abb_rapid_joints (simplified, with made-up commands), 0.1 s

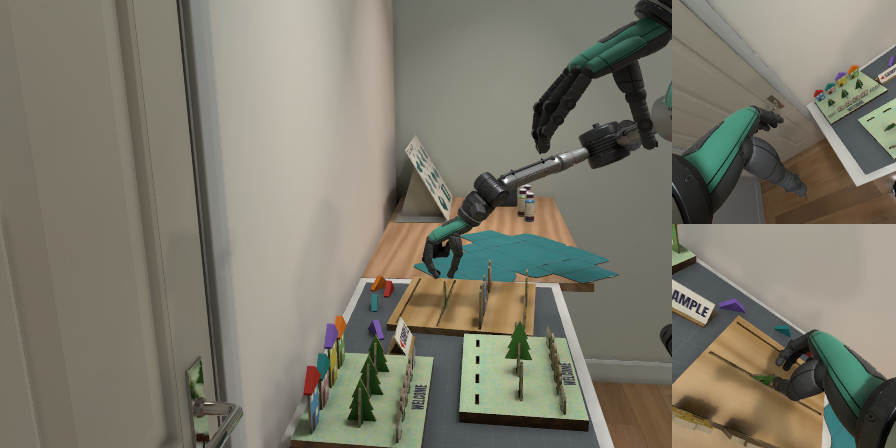R joints 54 51 -71 92 36 -56 57, 554 -240 110, 0 0 -100, 100 -10 0, 16, tips 15 31 124, 24 62 125, 7 62 125, -10 40 66, -22 39 59. L joints -4 79 51 115 86 -102 18, 348 430 506, 0 0 -100, -100 -1 0, 96, tips 15 12 123, 21 -106 124, 4 -106 125, -13 -107 122, -28 -104 102. Torso joints 386. Base. Camera 485 1252 621, 20 -95 -25, -98 -20 -4
T_ROB_R: MoveAbsJ [53.5,50.8,-71.0,92.4,35.9,-56.3,57.2], v10, fine, tool0;
T_ROB_R: g_MoveTo 15.7;
T_ROB_R: Set_thumb [14.9,31.3,124.5];
T_ROB_R: Set_index [23.7,62.2,125.1];
T_ROB_R: Set_middle [6.6,61.9,125.0];
T_ROB_R: Set_ring [-10.1,40.1,65.7];
T_ROB_R: Set_little [-21.7,39.4,59.2];
T_ROB_L: MoveAbsJ [-3.5,79.5,51.3,115.5,86.4,-101.8,17.7], v10, fine, tool0;
T_ROB_L: g_MoveTo 96.0;
T_ROB_L: Set_thumb [15.0,12.0,123.1];
T_ROB_L: Set_index [21.1,-105.7,124.2];
T_ROB_L: Set_middle [4.0,-106.2,125.3];
T_ROB_L: Set_ring [-12.5,-106.9,121.5];
T_ROB_L: Set_little [-28.2,-104.4,102.2];
Set_torso [386.1];
Set_base [0.0,0.0,0.0];

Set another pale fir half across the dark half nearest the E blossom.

T_ROB_R: MoveAbsJ [52.2,49.7,-71.4,90.6,34.3,-54.6,57.9], v80, fine, tool0;
T_ROB_R: g_MoveTo 15.5;
T_ROB_R: Set_thumb [14.9,31.7,124.5];
T_ROB_R: Set_index [23.7,61.9,125.1];
T_ROB_R: Set_middle [6.6,61.3,125.0];
T_ROB_R: Set_ring [-10.1,40.2,65.5];
T_ROB_R: Set_little [-21.9,39.7,58.4];
Set_base [0.0,0.1,0.0];
